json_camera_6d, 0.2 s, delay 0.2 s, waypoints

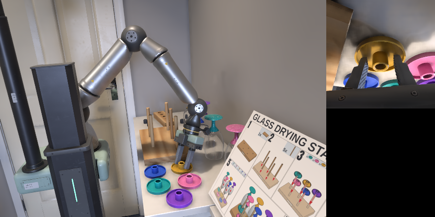R 74 214 909, -26 96 1, 63 18 -76, 42. Base. Camera 489, -8 -96 -28
{"arm": {"position": [0.074, 0.214, 0.909], "rotation": [0.732, 0.195, 0.652, 0.627, 0.178, -0.758], "gripper": 0.042}, "base": [0.000, 0.000, 0.000]}

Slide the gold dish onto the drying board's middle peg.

{"arm": {"position": [0.074, 0.214, 0.909], "rotation": [0.733, 0.195, 0.652, 0.627, 0.178, -0.758], "gripper": 0.000}, "base": [0.000, 0.000, 0.000]}
